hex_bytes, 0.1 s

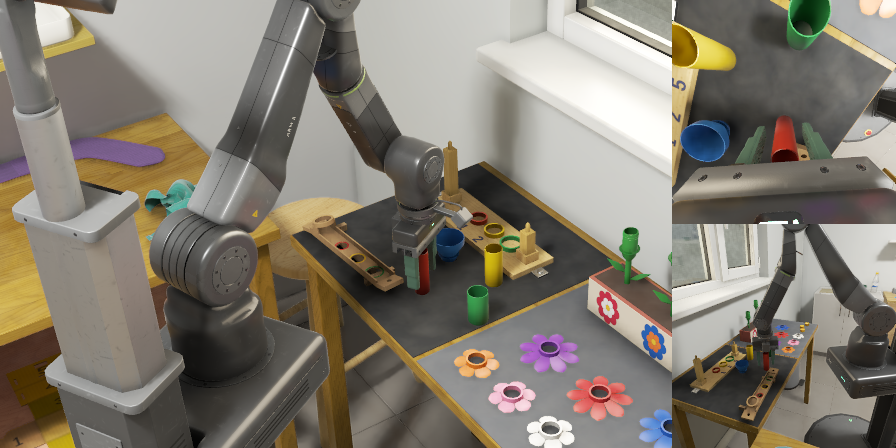R 49 1183 1575, 0 100 0, -51 0 -86, 51. Base. Camera 1966, -5 56 83, 100 9 0

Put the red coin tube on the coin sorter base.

7FC800805800800800886800800800
